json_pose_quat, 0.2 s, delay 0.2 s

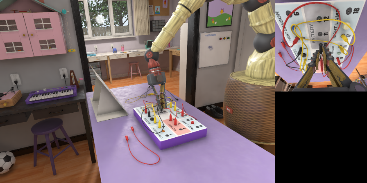R 605 13 95, -10 36 -93, -97 -24 1, 10. Base. Camera 799 846 490, -8 -94 -34, -99 10 -6
{"arm": {"position": [0.605, 0.013, 0.095], "rotation": [0.111, -0.774, 0.605, 0.151], "gripper": 0.010}, "base": [0.000, 0.000, 0.000]}

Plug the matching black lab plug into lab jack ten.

{"arm": {"position": [0.605, 0.013, 0.087], "rotation": [0.114, -0.773, 0.604, 0.156], "gripper": 0.006}}
